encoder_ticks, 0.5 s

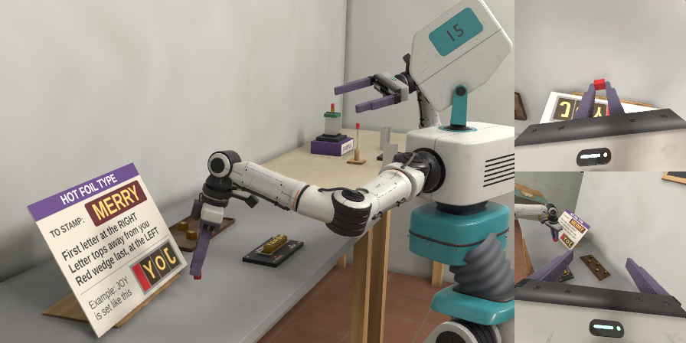R joints 78 18 -30 123 -109 76 11, 396 74 399, 39 90 -22, 91 -33 26, 128. L joints 107 108 -91 88 -103 91 -150, 287 716 64, 17 20 -96, -79 61 -1, 25. Torso joints 275. Base. Camera -892 1556 644, 73 -64 -23, -66 -75 1
2930,2249,1711,3447,810,2916,2170,128,3264,3274,1014,3045,874,3088,346,25,275,0,0,2048

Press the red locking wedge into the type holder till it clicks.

2930,2249,1711,3447,810,2916,2170,128,3293,3252,1003,3325,858,3187,942,15,275,0,0,2048
